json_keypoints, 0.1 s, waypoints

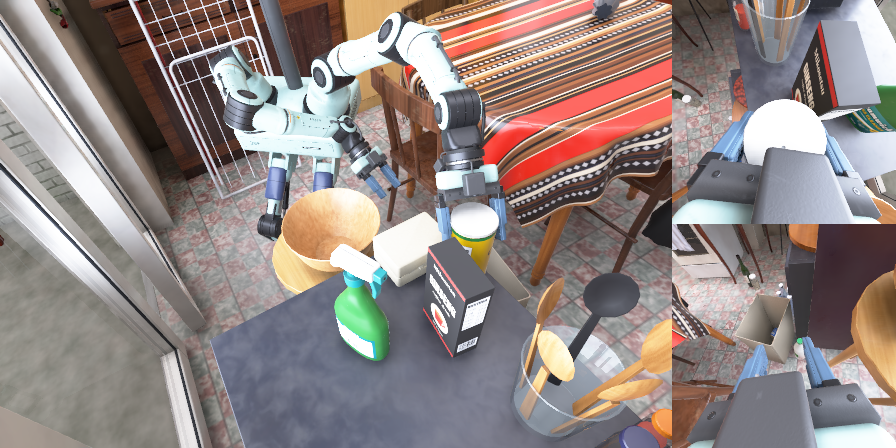R 122 372 680, 39 69 -61, 87 -50 -1, 52. L 484 606 924, 59 25 -77, 39 -92 0, 84. Camera 974 568 1479, -62 -28 -73, -29 95 -12
{"right": {"points": [75.6, 290.1, 753.7, 91.4, 390.3, 680.2, 153.5, 354.4, 679.7]}, "left": {"points": [412.7, 576.0, 1016.3, 503.8, 558.2, 924.2, 463.6, 653.7, 924.3]}}

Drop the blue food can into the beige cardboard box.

{"right": {"points": [74.5, 289.2, 752.6, 91.4, 390.2, 680.5, 153.3, 353.9, 679.8]}, "left": {"points": [412.3, 574.7, 993.4, 505.3, 552.3, 901.2, 461.1, 656.9, 901.2]}}
